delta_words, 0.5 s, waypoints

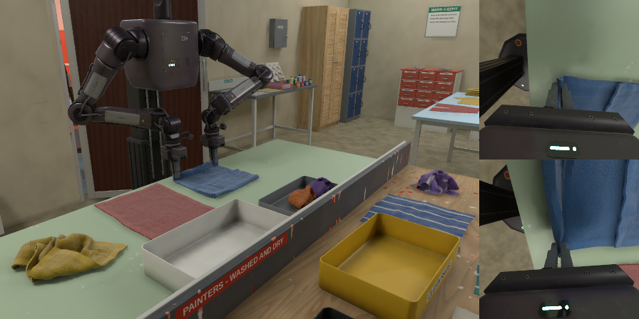R -262 531 1407, 5 100 -4, 77 -7 -63, 6. L -118 531 1586, 5 100 -4, 78 -6 -63, 6. Base. Camera 562, 0 31 95, 100 0 0

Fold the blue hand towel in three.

R right 63 up 71 near 55 tipaway 3 tipleft 4 close 1 L right 62 up 71 near 55 tipaway 3 tipleft 3 close 1 B500500500
